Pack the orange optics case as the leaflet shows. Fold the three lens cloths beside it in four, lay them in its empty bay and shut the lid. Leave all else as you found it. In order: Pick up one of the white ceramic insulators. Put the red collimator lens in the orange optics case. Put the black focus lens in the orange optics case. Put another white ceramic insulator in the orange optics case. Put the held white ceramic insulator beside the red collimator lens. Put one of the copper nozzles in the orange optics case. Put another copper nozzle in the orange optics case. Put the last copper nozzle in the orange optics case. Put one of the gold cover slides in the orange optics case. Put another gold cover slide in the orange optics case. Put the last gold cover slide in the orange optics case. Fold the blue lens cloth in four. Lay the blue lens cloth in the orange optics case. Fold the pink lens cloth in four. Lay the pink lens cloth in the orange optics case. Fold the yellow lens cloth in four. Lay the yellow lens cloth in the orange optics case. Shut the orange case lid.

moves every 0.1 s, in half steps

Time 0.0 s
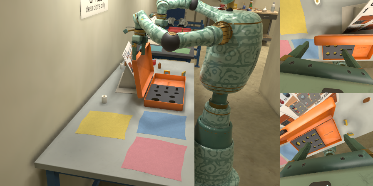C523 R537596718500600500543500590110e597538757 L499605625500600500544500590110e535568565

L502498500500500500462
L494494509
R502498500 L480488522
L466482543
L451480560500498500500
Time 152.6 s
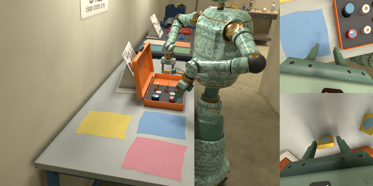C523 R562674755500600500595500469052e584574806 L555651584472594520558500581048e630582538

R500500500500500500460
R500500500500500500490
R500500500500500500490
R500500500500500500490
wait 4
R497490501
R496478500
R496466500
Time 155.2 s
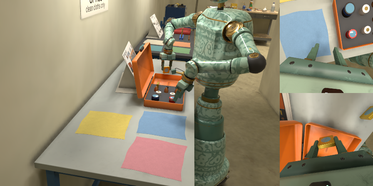C523 R555658727500600500595500530050e565584794 L555651584472594520558500581048e630582538

R495498439500464500500
R496500440500464500500
R497500438500464500500
R496500436499464502500
R496498436499464502500
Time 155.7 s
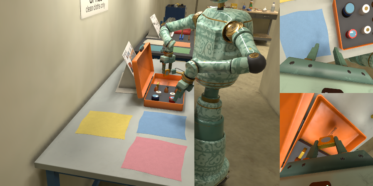C523 R554658710500600501579500561050e552590779 L555651584472594520558500581048e630582538

R496498436498464499500
R498498436498462499500
R499498435500464500500
R499500435500464500500
R498500432500464500500
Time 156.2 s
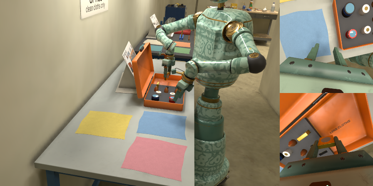C523 R553658691500600500550500586050e541591760 L555651584472594520558500581048e630582538

R498498432500464500500
R498500436499464502500
R499510444497468501500
R499516453498474499500
R500520473500486500500
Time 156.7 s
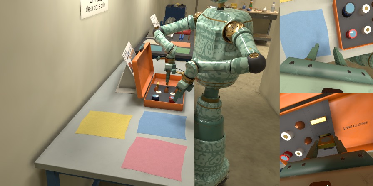C523 R552660675500600500524500597050e536591743 L555651584472594520558500581048e630582538

R501520494
R502512501
hold
hold
hold
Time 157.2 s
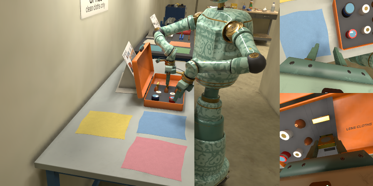C523 R552663673500600500520500598050e537593742 L555651584472594520558500581048e630582538

hold
hold
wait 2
R502504501
R502508501
R500510500
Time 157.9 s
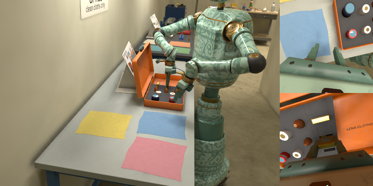C523 R552664673500600500520500598050e537593742 L555651584472594520558500581048e630582538

R500510500
R502510501
R502510501
R500512500
R500512500
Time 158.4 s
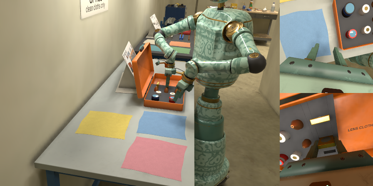C523 R552668673500600500520500598050e538595742 L555651584472594520558500581048e630582538

R500512500
R500512500
R502512501
R502510501
R500506500
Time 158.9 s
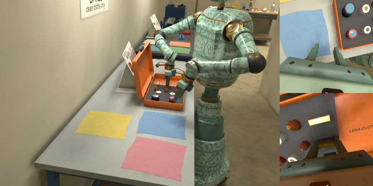C523 R552671673500600500520500598050e539597741 L555651584472594520558500581048e630582538

hold
hold
hold
R500500500500500500510
hold
hold
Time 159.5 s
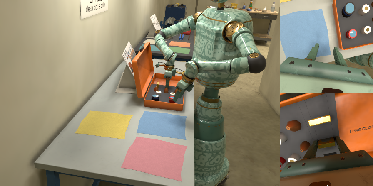C523 R552671673500600500520500598060e539597741 L555651584472594520558500581048e630582538

hold
R502498501
R502494501
R499482502
R499462502
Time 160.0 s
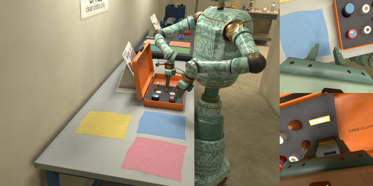C523 R552668674500600500520500598060e538596741 L555651584472594520558500581048e630582538

R502448501
R502444501e489474504
R502456501e494482504
R500478500
hold
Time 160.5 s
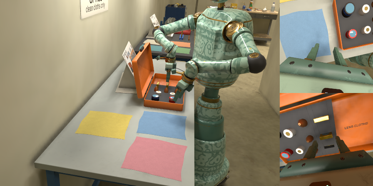C523 R552658674500600500520500598060e536590742 L555651584472594520558500581048e630582538

hold
hold
R504500520499504497510
R507500544498506495500
R510500570497510492500
R512500589496512489500
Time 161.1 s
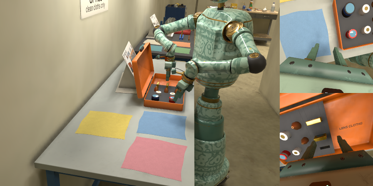C523 R553658682503600499524500597070e538590752 L555651584472594520558500581048e630582538

R514502597496512489500
R514502597498512490500
R515502595498512490500
R515500595498512490500
R517500596498512490500
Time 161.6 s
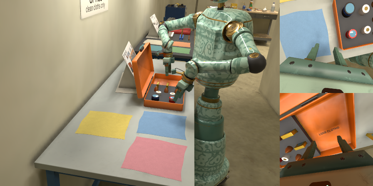C523 R557658708512599495535501594070e551585781 L555651584472594520558500581048e630582538

R520502595497512492500
R521502593497512492500
R521502593497512492500
R522504594498512495500
R524504595498510495500
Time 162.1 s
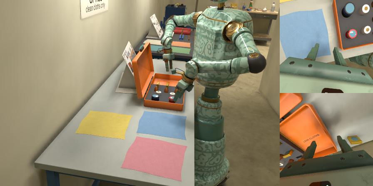C523 R562659731518598490545501589070e574575801 L555651584472594520558500581048e630582538

R525502593498510495500
R525502593500510496500
R528504592500510496500
R530508587497510496500
R543516562497510496500
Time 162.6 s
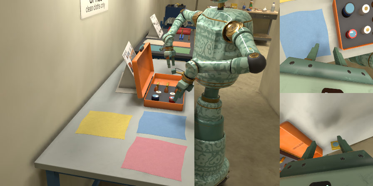C523 R570660759521597486554501584070e596562809 L555651584472594520558500581048e630582538

R555526529
R555532496501504498500
R550530476
R540524473
R528516480
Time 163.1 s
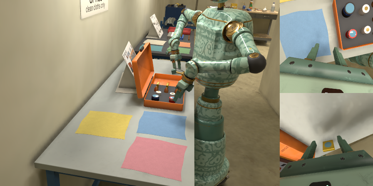C523 R584668759522596485557500582070e597562810 L555651584472594520558500581048e630582538

R516508490
hold
hold
hold
R504504496
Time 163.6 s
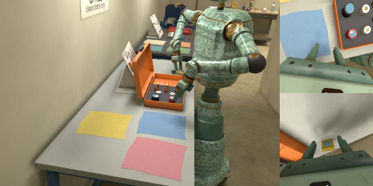C523 R586669757521597485557500582070e596563809 L555651584472594520558500581048e630582538

R512508490500498500500
R520510483
R525512481
R529516479500498500500
R528516480
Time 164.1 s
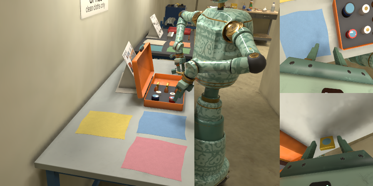C523 R592673752522597485556500583070e593567809 L555651584472594520558500581048e630582538

R524512483
R515506487
R508502493
hold
hold
R500500500500498500460
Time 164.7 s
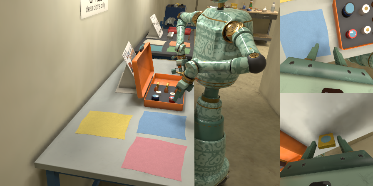C523 R595674750522597485556500583070e590569808 L555651584472594520558500581048e630582538

R500500500500498500460
R500500500500500500460
R500500500500500500490
R502500501500500500490
R502500501500500500490
hold
R500500500
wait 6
R500502500
hold
hold
R497496501
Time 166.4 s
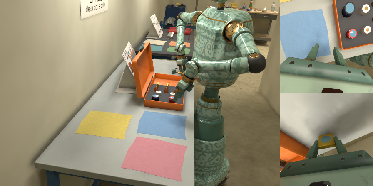C523 R595674750522597486555500583050e590570808 L555651584472594520558500581048e630582538

R494490504
R490484506
R486478511
R472472520
R459470529
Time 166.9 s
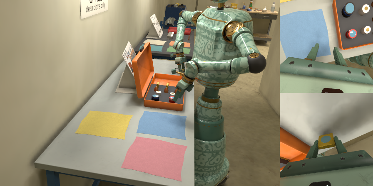C523 R590669753522597486555500584050e594565809 L555651584472594520558500581048e630582538

R452470534
R450470533e527482504
R450470529
R448470519501498503500
R447474489501494503500
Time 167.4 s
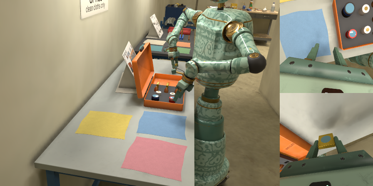C523 R577661761521597486555500584050e600560810 L555651584472594520558500581048e630582538

R451480455501492503500
R461488429501490503500
R473494415501488503500
R478496411501488503500
R480498410501488503500
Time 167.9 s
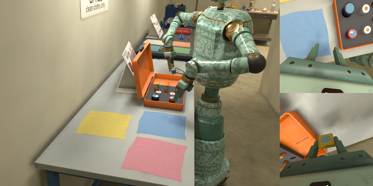C523 R568658745521597489547500588050e583571806 L555651584472594520558500581048e630582538

R480498410501488503500
R483498409501488503500e413544445
R490496408499488502500e415538437
R495496408499488502500
R499498408500490500500
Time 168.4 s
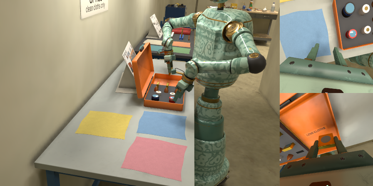C523 R563658717520598492536500593050e560583790 L555652584472594520558500581048e630582538

R501498409500490500500
R507498410498490499500
R512498408498490499500
R515498407498492499500
R517498408497492496500
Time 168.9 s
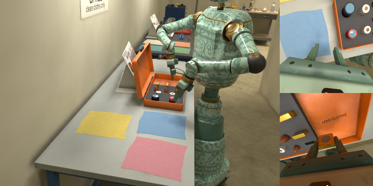C523 R565658692522597494527500596050e544592766 L555651584472594520558500581048e630582538

R518498411497490496500
R519500413499492497500
R514510427498494499500
R510518445498494499500
R505522471
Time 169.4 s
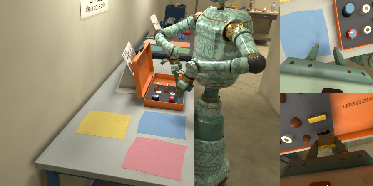C523 R569660671525597495520500598050e539597743 L555651584472594520558500581048e630582538

R501520494
R501512503
hold
hold
hold
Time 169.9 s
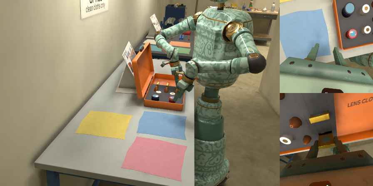C523 R569663670525597495520500598050e540599742 L555651584472594520558500581048e630582538

R498504499498500499500
R498508499499500497500
R501508498
R501508498
R500510500
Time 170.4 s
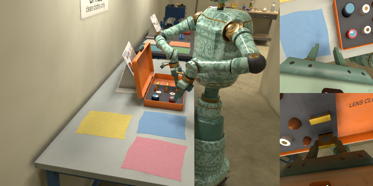C523 R569665670526596495520500598050e540600742 L555651584472594520558500581048e630582538

R500512500
R500512500
R500512500
R502512501
R502512501
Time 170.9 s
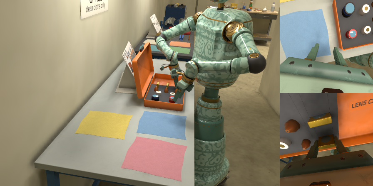C523 R569669670526597495520500598050e541602742 L555651584472594520558500581048e630582538

R499512502
R499510502
R502506501
Re505508503
hold
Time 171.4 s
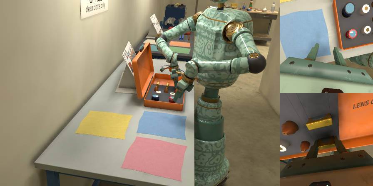C523 R569671670526596495520500598050e542603742 L555651584472594520558500581048e630582538

hold
R500500500500500500510
hold
hold
hold
hold
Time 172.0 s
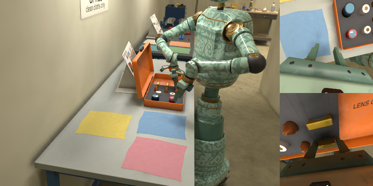C523 R569671670526596495520500598060e542604742 L555651584472594520558500581048e630582538

R500496500
R500490500
R502472501
R502454501
R500444500
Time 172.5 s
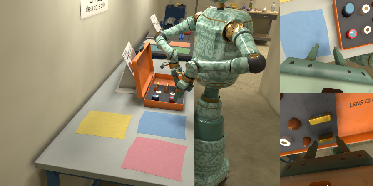C523 R569665670526597495520500598060e541601742 L555651584472594520558500581048e630582538

R500446500
R502466501
hold
hold
R500500500
hold
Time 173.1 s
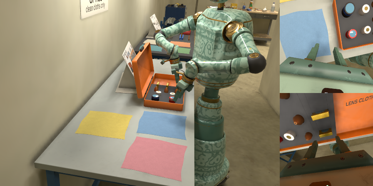C523 R569658670526596495520500598060e539597742 L555651584472594520558500581048e630582538

B500503499
B501508497
B503513494
B504518492
B504523490
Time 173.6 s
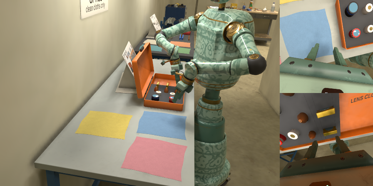C523 R569658664526596494522500598060e540597738 L553651579473594520560500580048e628582532

B505528488
B506534486
B507538484
B508542482
B508546480
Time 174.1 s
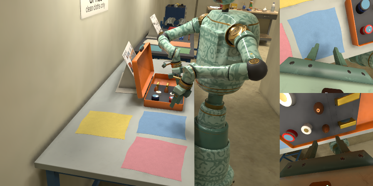C523 R569658648525596493528500596060e544597724 L548651563474594522564500576048e620582514

B509549478
B510552477
B510554477
B510556476
B511558475
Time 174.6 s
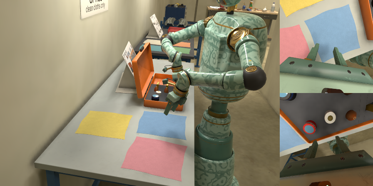C523 R567658623525596490536500593060e549597702 L538651541476594524571500570048e606582486

B511559475
B511559475
B511559474
B511558475
B511557475
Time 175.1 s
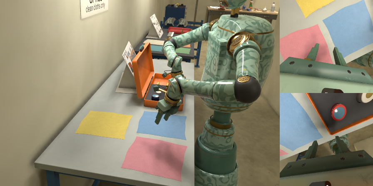C523 R562658597523596488545500589060e551597678 L526651518478594526577500563048e588582457

B511556476
B510554477
B510551478
B509548479
B508545481
